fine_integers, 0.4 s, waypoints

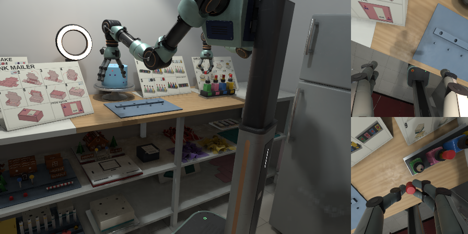R 480 -541 195, -3 -2 -100, -71 -70 3, 11, tips 0 -14 145, 12 14 146, -12 14 146. L 590 196 220, 0 0 -100, 0 -100 0, 126, tips 0 75 145, 12 -74 147, -12 -74 147. Base. Camera -432 1062 466, 55 -77 -32, -80 -60 6
47976,-54123,19499,28687,-12065,-247,1099,0,-1418,14521,1151,1369,14632,-1152,1412,14634,58971,19585,22014,-31411,-12,18,12610,0,7512,14546,1151,-7406,14654,-1151,-7407,14654,0,0,0

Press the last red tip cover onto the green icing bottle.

47267,-57624,19405,28672,-12063,-244,0,0,-244,14012,1151,530,14326,-1152,444,14245,58982,19622,22004,-31413,-13,8,12610,0,7516,14543,1152,-7410,14652,-1151,-7410,14652,4,21,-2
